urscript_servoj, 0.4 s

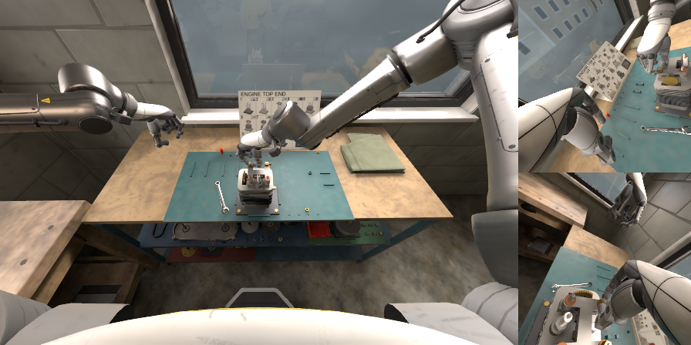R joints 110 41 -129 113 10 -7 99, 555 32 209, 1 3 -100, 40 92 3, 1, tips 18 38 122, 19 62 123, 7 47 75, -10 44 68. L joints 85 89 -90 129 77 -39 31, 580 287 297, 0 0 -100, -81 58 0, 13, tips 16 -30 123, 18 -72 124, 7 -47 80, -11 -44 71. Torso joints 825. Base. Head 0 50. Camera 133 1 669, 64 0 -77, 0 -100 0
servoj([1.9136, 0.7172, -2.2578, 1.9729, 0.1759, -0.1183, 1.7355]) # right
rq_move(254) # right
set_thumb([0.018, 0.038, 0.122]) # right
set_index([0.019, 0.062, 0.123]) # right
set_middle([0.007, 0.047, 0.075]) # right
set_ring([-0.010, 0.044, 0.068]) # right
servoj([1.4833, 1.5613, -1.5631, 2.2580, 1.3405, -0.6894, 0.5415]) # left
rq_move(222) # left
set_thumb([0.016, -0.030, 0.123]) # left
set_index([0.018, -0.072, 0.124]) # left
set_middle([0.007, -0.047, 0.080]) # left
set_ring([-0.011, -0.044, 0.071]) # left
set_torso([0.825])
set_base([0.000, 0.000, 0.0000])
set_head([-0.0016, 0.8731])

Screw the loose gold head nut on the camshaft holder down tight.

servoj([1.9799, 0.6145, -2.2313, 2.1841, 0.4797, -0.7759, 2.1766]) # right
rq_move(255) # right
set_thumb([0.018, 0.043, 0.120]) # right
set_index([0.019, 0.057, 0.121]) # right
set_middle([0.007, 0.047, 0.071]) # right
set_ring([-0.010, 0.044, 0.063]) # right
servoj([1.4837, 1.5599, -1.5630, 2.2571, 1.3405, -0.6902, 0.5419]) # left
rq_move(223) # left
set_base([0.000, 0.000, -0.0002])
